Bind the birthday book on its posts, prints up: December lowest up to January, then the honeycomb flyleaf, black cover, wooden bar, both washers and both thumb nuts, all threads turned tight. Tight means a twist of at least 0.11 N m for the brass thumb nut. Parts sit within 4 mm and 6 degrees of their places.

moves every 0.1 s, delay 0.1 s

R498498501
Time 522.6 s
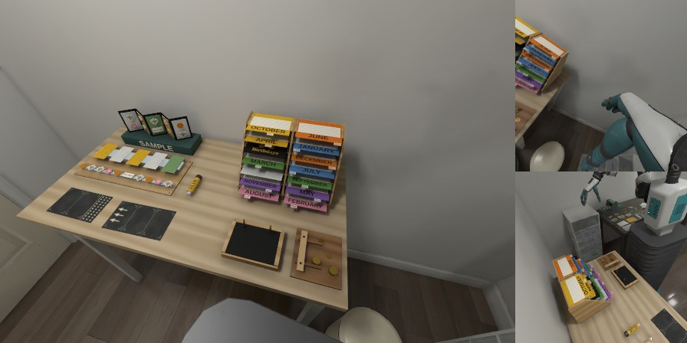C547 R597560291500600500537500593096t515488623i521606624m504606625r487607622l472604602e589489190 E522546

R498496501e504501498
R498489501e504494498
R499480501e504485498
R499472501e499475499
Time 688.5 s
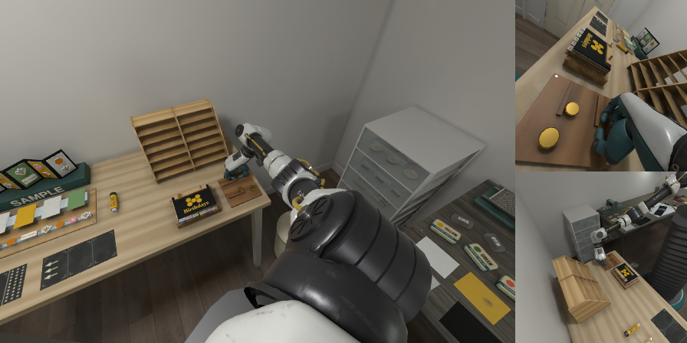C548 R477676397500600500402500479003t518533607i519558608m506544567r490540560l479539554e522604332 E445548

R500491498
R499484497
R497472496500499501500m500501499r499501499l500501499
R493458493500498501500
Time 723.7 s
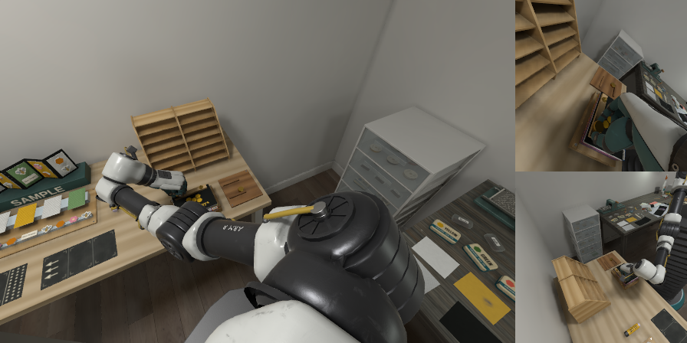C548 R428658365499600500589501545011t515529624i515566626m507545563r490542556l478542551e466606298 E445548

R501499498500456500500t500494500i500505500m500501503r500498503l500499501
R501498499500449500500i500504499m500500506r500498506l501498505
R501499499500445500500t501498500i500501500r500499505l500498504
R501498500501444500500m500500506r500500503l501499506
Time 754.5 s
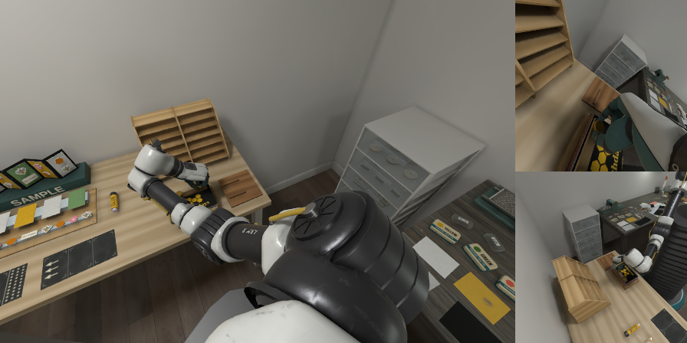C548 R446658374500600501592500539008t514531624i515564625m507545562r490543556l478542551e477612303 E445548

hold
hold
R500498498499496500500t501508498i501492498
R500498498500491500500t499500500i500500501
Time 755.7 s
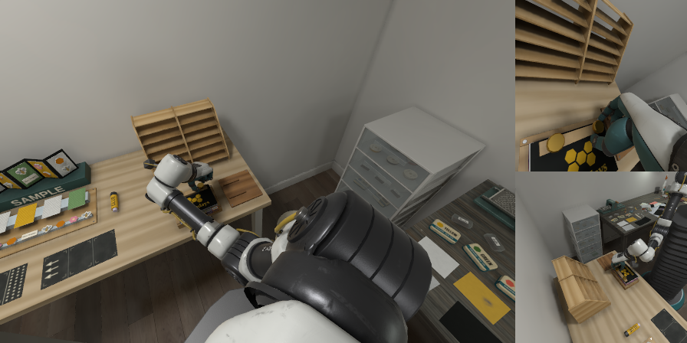C548 R446658374500600500510500600016t515525624i515569625m507544566r490542559l478540553e501629293 E445548

R500498499500445501500m500500505
R500498499500444501500m500501504r500499505l500500502
R500498500500444501500t500499500m500500502r500500502
R500498500499444500500m499500502l500500502
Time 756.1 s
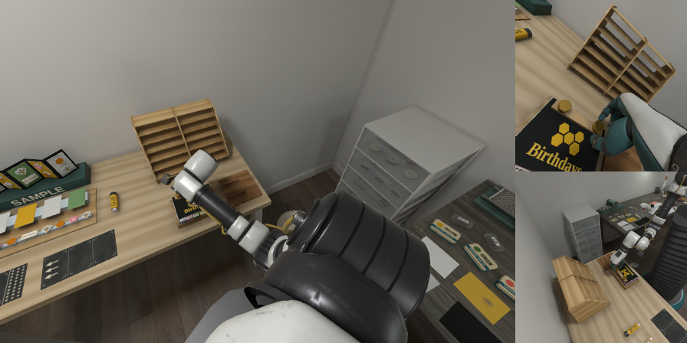C548 R446657374500600501432500573017t515524624i515570625m507543573r490540565l478539557e518628302 E445548

R500499499499444500500r500500501
R499499499499444500500l500500502
R499498499499444500500
R499497500499444500500l501500501
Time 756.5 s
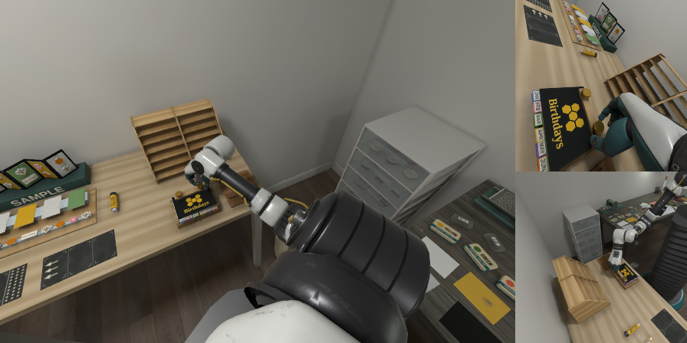C548 R446658374501600501400501507018t515524624i515570625m506543574r490540566l478539559e523620316 E445548

R500497500499444501500
R500498499499445501500
R499498499499447500500
R499498498500450500500
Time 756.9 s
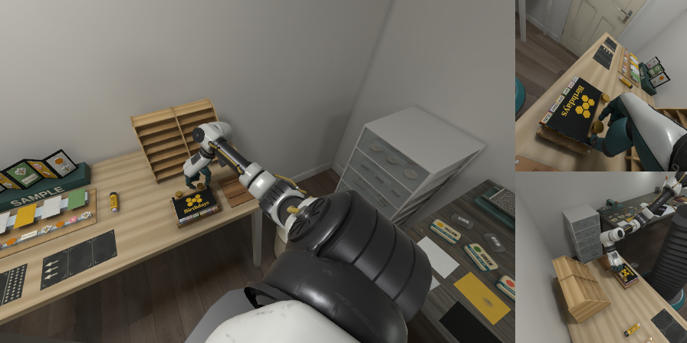C548 R446658374500600501417500444018t515524624i515570625m506543574r490540566l479539559e506610326 E445548

R499497498500464500500
R501497497500482500500
R502497498500495499500
hold
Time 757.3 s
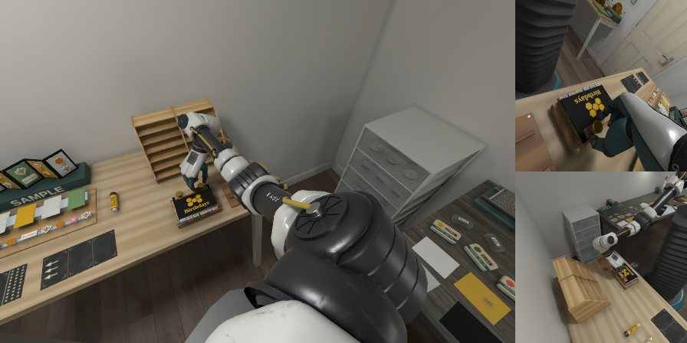C548 R446658373499600500446500416018t515524624i515570625m506543574r490540566l479539559e496603328 E445548

hold
R500498498500501500500t500505500i500495500
R499498498500502500500
R500498499500503500500i500495500
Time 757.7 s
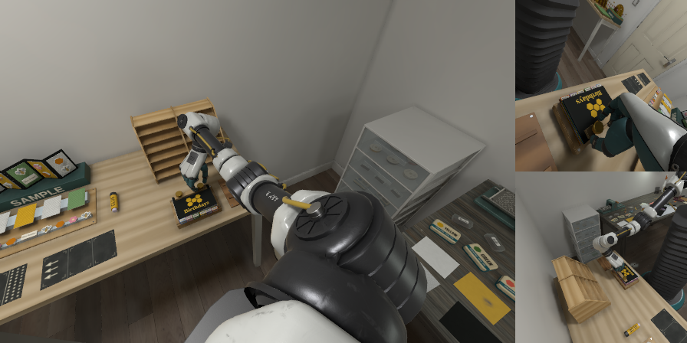C548 R446658373500600500446500416015t515526624i515568625m506543574r490540566l479539559e495603328 E445548

R501498499500506500500t500501500i500495500
R501498499501515500500t500499500i500495500
R501499498501525500500t499500500i500499500
R501499499500539500500t500507499i501493498m500501499r500500499l500500499
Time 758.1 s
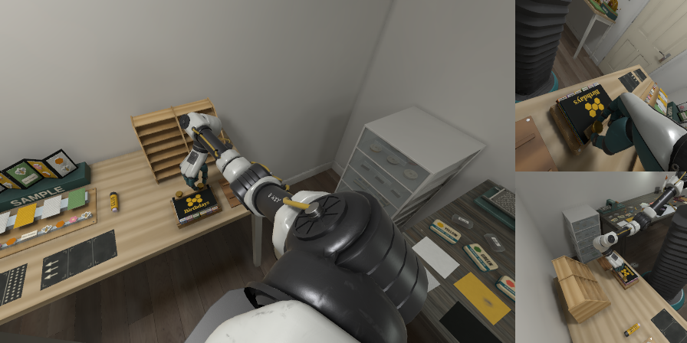C548 R446658374500600501430501428012t515527624i515564626m506543574r490540566l479539559e503607327 E445548

R501498499500550500500t501514496i502486495m500500497r500500497l500500497
R501498499500555500500t502519494i503481493
R501498498500555501500m500500497r500500497l501500497
R501498498500555501500t505518495m500500497r500500497l501501498
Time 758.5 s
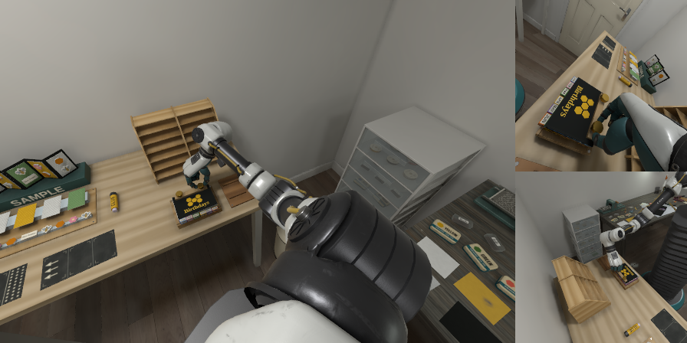C548 R446658374501600500402501480008t513530624i516563625m506543571r490540564l479539557e521617319 E445548

R500498497501555501500t505517495m500500497l501501498
R500498497501555500500i502482494m500500497r500500497l500500498
R500498497501557500500
R500499498500557500500t506517495m500500497r500501497l500500498
